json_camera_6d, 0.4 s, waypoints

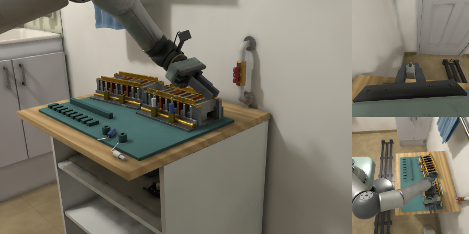R 93 -63 1006, 69 65 -33, -62 28 -74, 22. Base. Camera 400, -2 -94 -34
{"arm": {"position": [0.093, -0.063, 1.006], "rotation": [0.386, -0.711, -0.588, -0.616, 0.275, -0.738], "gripper": 0.022}, "base": [0.000, 0.000, 0.000]}

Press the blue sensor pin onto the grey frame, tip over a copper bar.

{"arm": {"position": [0.087, -0.060, 1.005], "rotation": [0.353, -0.683, -0.640, -0.617, 0.344, -0.708], "gripper": 0.022}, "base": [0.000, 0.000, 0.000]}
